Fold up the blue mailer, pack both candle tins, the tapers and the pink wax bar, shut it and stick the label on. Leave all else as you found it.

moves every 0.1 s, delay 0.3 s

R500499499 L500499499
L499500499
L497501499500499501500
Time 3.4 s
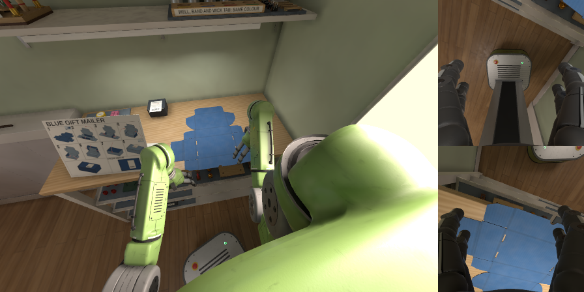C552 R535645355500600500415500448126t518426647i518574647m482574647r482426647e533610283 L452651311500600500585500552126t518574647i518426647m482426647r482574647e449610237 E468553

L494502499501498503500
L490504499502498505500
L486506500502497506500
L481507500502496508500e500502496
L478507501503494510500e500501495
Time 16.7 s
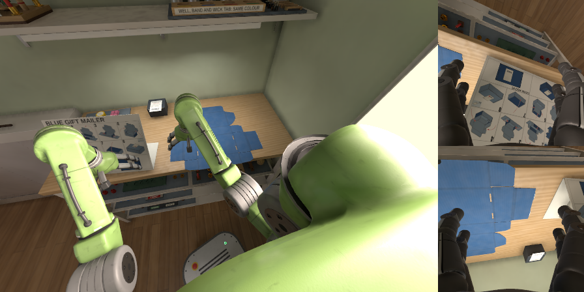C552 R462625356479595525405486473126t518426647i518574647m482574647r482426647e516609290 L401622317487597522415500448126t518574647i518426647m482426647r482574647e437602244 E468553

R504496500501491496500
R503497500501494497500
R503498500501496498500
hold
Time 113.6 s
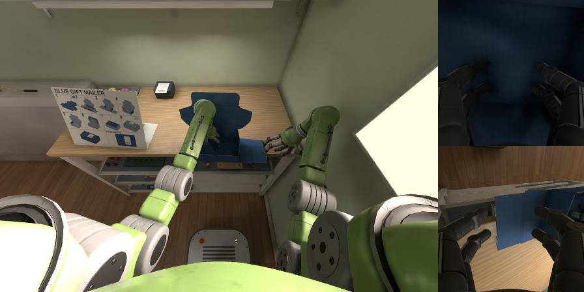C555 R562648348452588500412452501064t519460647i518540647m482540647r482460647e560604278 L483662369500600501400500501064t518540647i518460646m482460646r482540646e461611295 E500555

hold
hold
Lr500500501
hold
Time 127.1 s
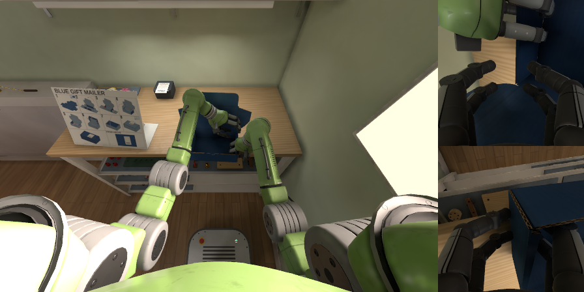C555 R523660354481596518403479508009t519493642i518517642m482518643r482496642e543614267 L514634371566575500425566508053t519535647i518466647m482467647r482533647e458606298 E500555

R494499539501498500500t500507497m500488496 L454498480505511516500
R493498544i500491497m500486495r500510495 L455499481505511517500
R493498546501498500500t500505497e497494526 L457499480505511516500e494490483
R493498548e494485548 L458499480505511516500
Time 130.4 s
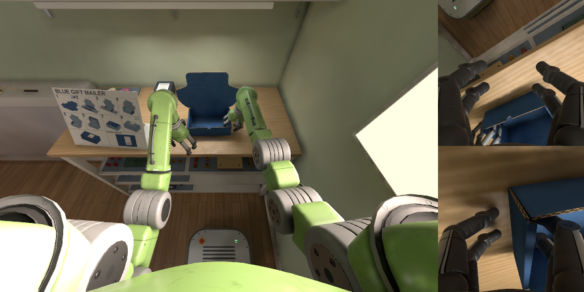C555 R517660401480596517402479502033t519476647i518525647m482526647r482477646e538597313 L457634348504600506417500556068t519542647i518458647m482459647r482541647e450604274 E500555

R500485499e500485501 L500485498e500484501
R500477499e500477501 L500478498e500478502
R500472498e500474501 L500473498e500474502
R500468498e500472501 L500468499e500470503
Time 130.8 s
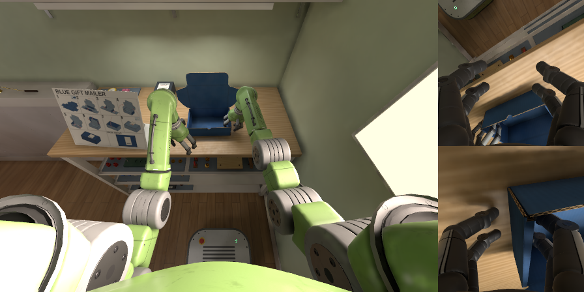C555 R517660400480596517402479502032t519476646i518524647m482524647r482476646e538598313 L457633348504600506417500556068t519542647i518458647m482459647r482541647e450604274 E500555

R501472498e500473501 L500472499e500472503
R501475499e500474502 L501475499e500475502
R501476499e500475502 L501477499e500477502
R500476499e500476501 L500476499e500477502
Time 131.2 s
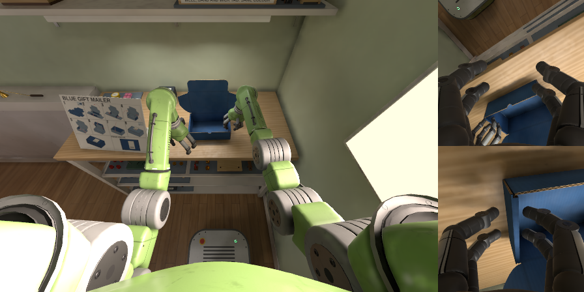C555 R516658401480596517402479502032t519476646i518524647m482524647r482476646e538598313 L457632348504600506417500556068t519542647i518458647m482459647r482541647e450603274 E500555

R500476498e500476501 L500476498e500477502
R500476498e500476501 L500476498e500477502
R500477498e500476501 L500478498e500479502
R500483499e501478501 L500483499e499483502
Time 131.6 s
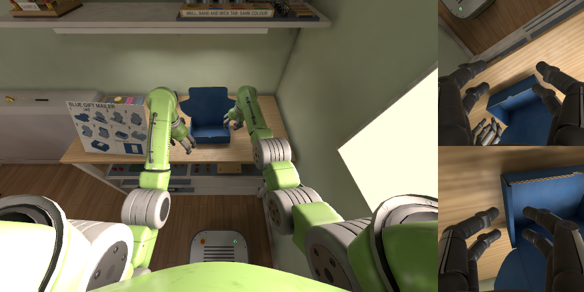C555 R517658401480596517402479502032t519476646i518524647m482524647r482476646e538597313 L457632348504600506417500556068t519542647i518458647m482459647r482541647e450603274 E500555

R500491499e501485501 L500490499e500490502
hold
hold
hold
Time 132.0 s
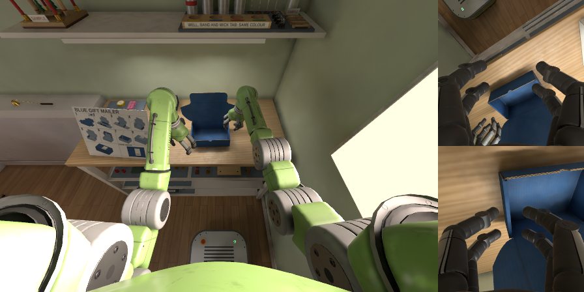C555 R517659401480596517402479502032t519476646i518524647m482524647r482476646e538597313 L457633348504600506417500556068t519542647i518458647m482459647r482541647e450603274 E500555

hold
hold
B500502499
B500507495
B501513489
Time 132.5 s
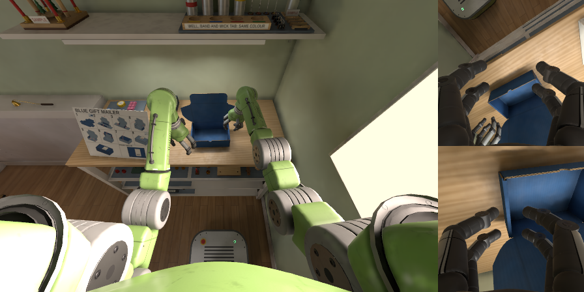C555 R517660401480596517402479502032t519476646i518524647m482524647r482476646e538596313 L457633348504600506417500556068t519542647i518458647m482459647r482541647e450602274 E500555

B502520482
L497500499 B503527477
B504533472
B504539467
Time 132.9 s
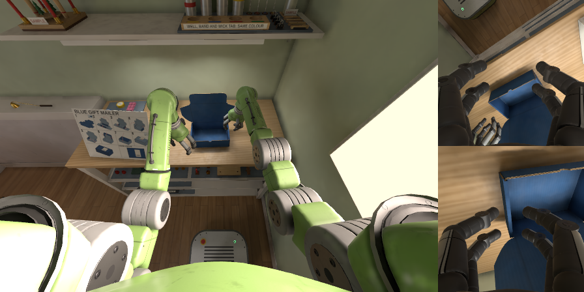C555 R516659401480596517402479502032t519476646i518524647m482524647r482476646e537596313 L457633348503600506417499556068t519542647i518458647m482459647r482541647e448602274 E500555

B505544462
B506549458
R500498498 B507553454
B507558451
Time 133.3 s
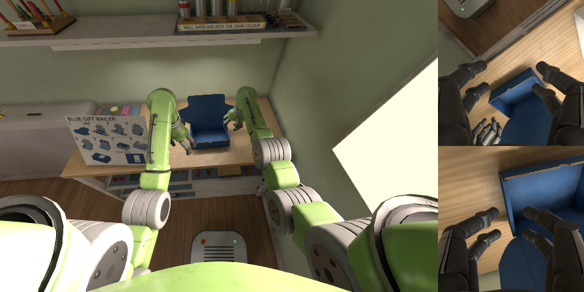C555 R516659401480596517402479502032t519476646i518524647m482524647r482476646e538596313 L457633348504600506417500556068t519542647i518458647m482459647r482541647e449602274 E500555

B508561447
B509564445
B509566443
B509567442
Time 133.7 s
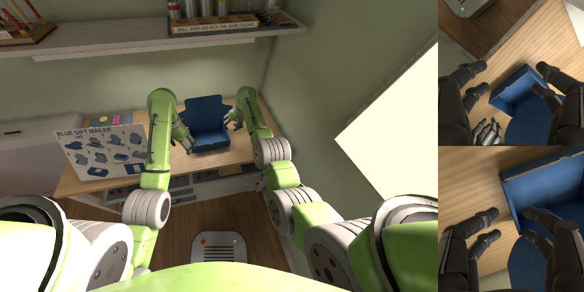C555 R516659401480596517402479502032t519476646i518524647m482524647r482476646e538596313 L457633348503600506417500556068t519542647i518458647m482459647r482541647e449602274 E500555

B509567442
B510567442
B510568442
B509566443
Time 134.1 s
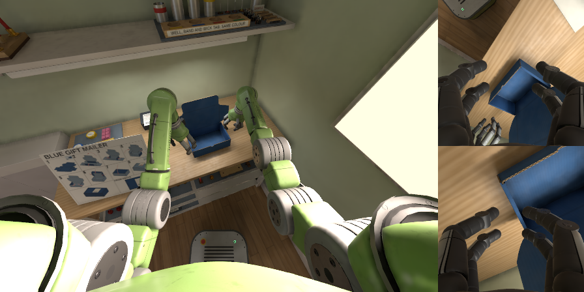C555 R517659401480596517402479502032t519476646i518524647m482524647r482476646e538596313 L457633348504600506417500556068t519542647i518458647m482459647r482541647e450602274 E500555

B508564445
R500499499 B508561448
B508558451
B507554454
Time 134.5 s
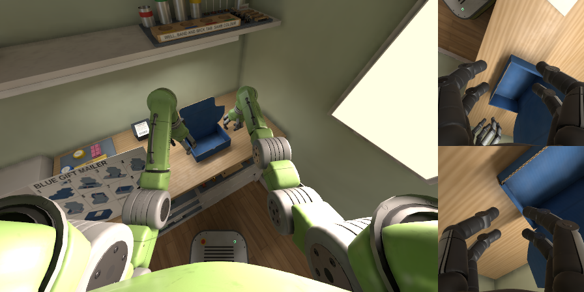C555 R517659401480596517402479502032t519476646i518524647m482524647r482476646e538596313 L457633348504600506417500556068t519542647i518458647m482459647r482541647e450602274 E500555

B506549457
B505544462
B505539466
B504533472
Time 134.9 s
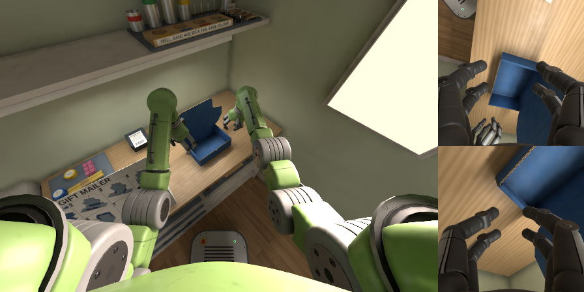C555 R517659401480597517402479502032t519476646i518524647m482524647r482476646e539596313 L457633348504600506417500556068t519542647i518458647m482459647r482541647e450602274 E500555

B503526477
B502520483
B501514488
B500507494
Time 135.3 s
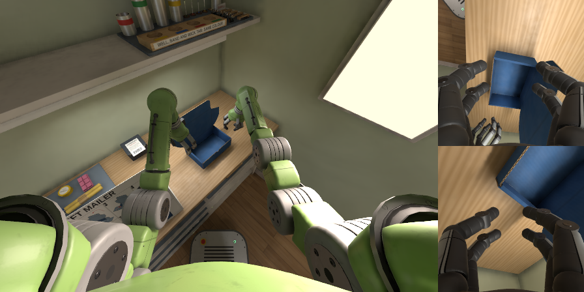C555 R517659401480597517402479502032t519476646i518524647m482524647r482476646e539596313 L458633348504600506417500556068t519542647i518458647m482459647r482541647e450602274 E500555

hold
hold
hold
hold
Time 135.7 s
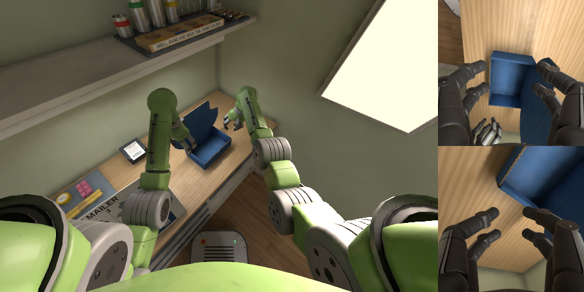C555 R517659400480597517402479502032t519476646i518524647m482524647r482476646e539596313 L458633348504600506417500556068t519542647i518458647m482459647r482541647e451602273 E500555

hold
hold
hold
hold
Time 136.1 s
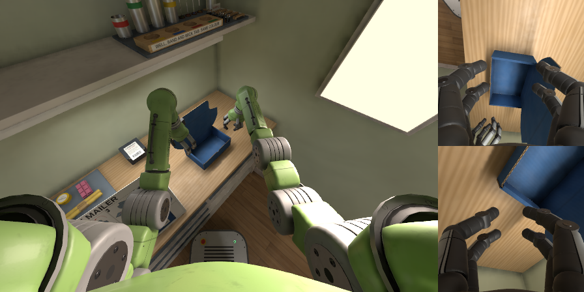C555 R516659401480596517402479502032t519476646i518524647m482524647r482476646e538596313 L457633348504600506417500556068t519542647i518458647m482459647r482541647e449602274 E500555

hold
R512496496 L481508498499500500500
R522494494 L460517497498501501500
R528493493 L449523496498501501500
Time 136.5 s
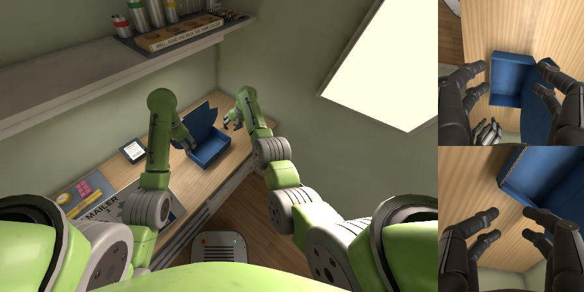C555 R517659401480597517402479502032t519476646i518524647m482524647r482476646e538596313 L457633348504600506417500556068t519542647i518458647m482459647r482541647e450602274 E500555

R527493493 L449522496499501501500
R525494493e507501499 L448519500498501501500e486508506
R523495494e506501500 L448516504498502502500e485499511
R521495495e509500498 L448514507497501503500
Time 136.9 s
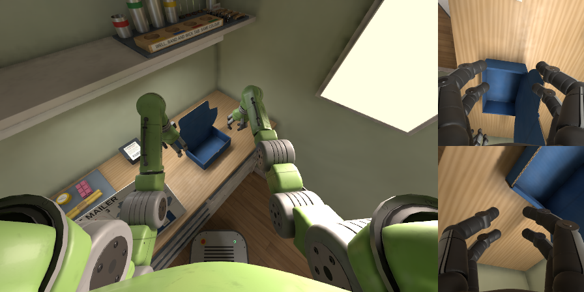C555 R523657399480596517402479502032t519476646i518524647m482524647r482476646e541597311 L444639347503600504417501556068t519542647i518458647m482459647r482541647e446606274 E500555

R519495495 L448513508497501502500
R515495495 L447510506498501501500
R511496496 L447507501499501500500
R506498497 L446503494500501498500
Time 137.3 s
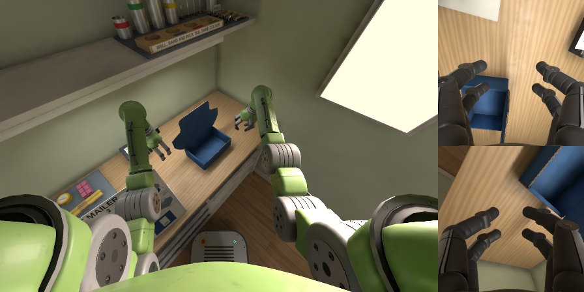C555 R533656397480596517402479502032t519476646i518524647m482524647r482476646e546598309 L423647349502600500419502558068t519542647i518458647m482459647r482541647e440608278 E500555

L446499488500501497500
L446498485500501496500
L446498485500501496500
L446498485500501496500
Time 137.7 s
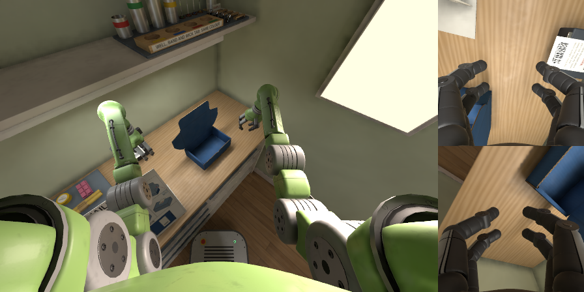C555 R538655396480596517402479502032t519476646i518524647m482524647r482476646e548598307 L401650350504600497419505559068t519542647i518458647m482459647r482541647e430608283 E500555

L447498486500501496500
L447499485500501496500
L448499483501500496500
L455502474502500497500
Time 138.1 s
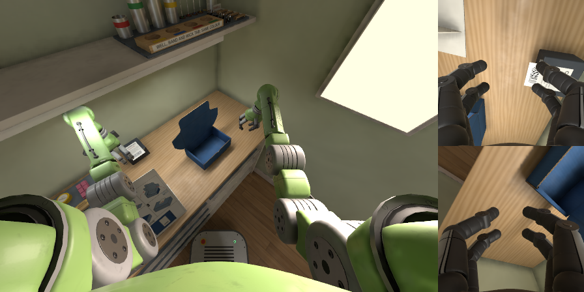C555 R538655396480596517402479502032t519476646i518524647m482524647r482476646e548598308 L379650344511599496421511560068t519542647i518458647m482459647r482541647e418605286 E500555

L461504464503501499500
L466507458503501501500
L468507456503501501500
L469507455503501501500
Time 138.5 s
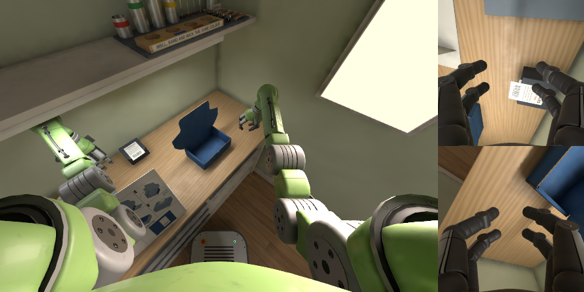C555 R538655396480597517402479502032t519476646i518524647m482524647r482476646e549598307 L358651337517598497422516561068t519542647i518458647m482459647r482541647e403601287 E500555

L468507455503501500500
L467508456504501500500
L467508456504502501500
L468508455503501501500
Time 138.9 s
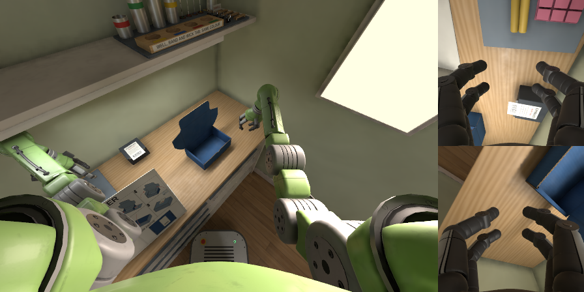C555 R538654396480596517402479502032t519476646i518524647m482524647r482476646e549598308 L344654320518598501423513563068t519542647i518458647m482459647r482541647e397604279 E500555

L470506458503501501500
L482504472
L494500489
hold
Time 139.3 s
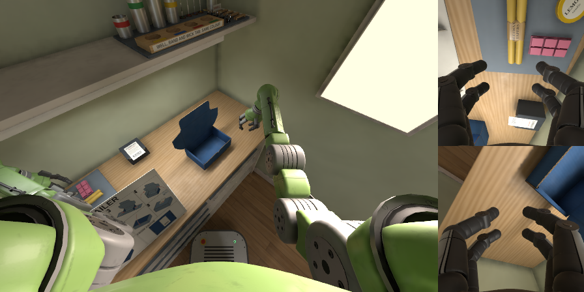C555 R538655396480597517402479502032t519476646i518524647m482524647r482476646e549598308 L330658303518598506425510565068t519542647i518458647m482459647r482541647e390606270 E500555

hold
L502499500e499490502
hold
R501499498 L502499499
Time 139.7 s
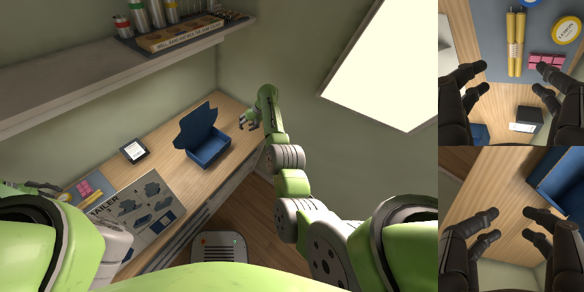C555 R538654396480596517402479502032t519476646i518524647m482524647r482476646e549598308 L325659296518598507425509566068t519542647i518458647m482459647r482541647e387605267 E500555

R502498498
R502499498
hold
hold
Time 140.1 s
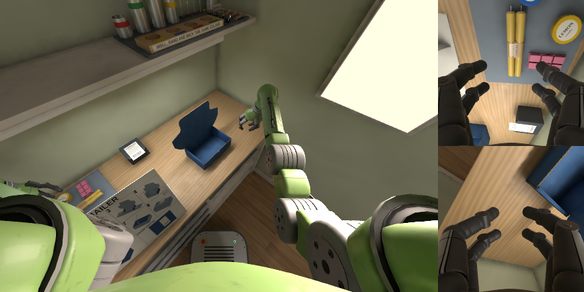C555 R538655396480597517402479502032t519476646i518524647m482524647r482476646e549598308 L325659296517598507425509566068t519542647i518458647m482459647r482541647e387606267 E500555

hold
hold
hold
hold
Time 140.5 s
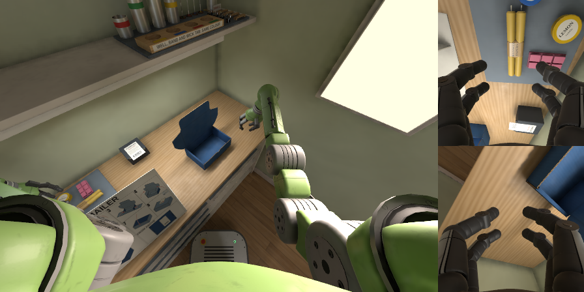C555 R539655396480597517402479502032t519476646i518524647m482524647r482476646e549598308 L325659296517598507425508566068t519542647i518458647m482459647r482541647e387606267 E500555

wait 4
L498519494500499500500
L495539489500498500500
L493551486500498500500
L492547488500498501500
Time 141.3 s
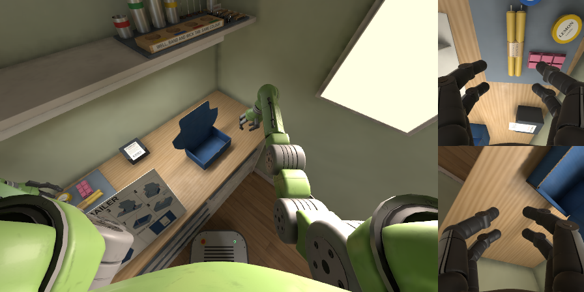C555 R539655396480597517402479502032t519476646i518524647m482524647r482476646e549598308 L325659296517598507425508566068t519542647i518458647m482459647r482541647e387606267 E500555

L495530491
L499511496
hold
hold
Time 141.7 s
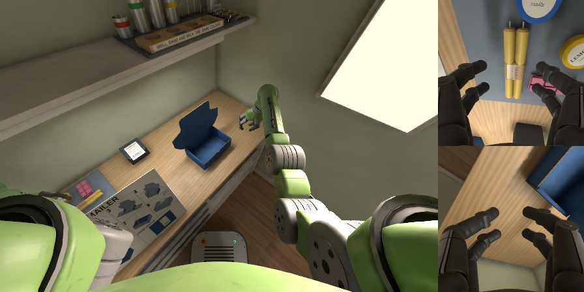C555 R539655396480597517402479502032t519476646i518524647m482524647r482476646e549598308 L322679292518598507423510563068t519542647i518458647m482459647r482541647e385610265 E500555

hold
hold
L500509499
L500518499
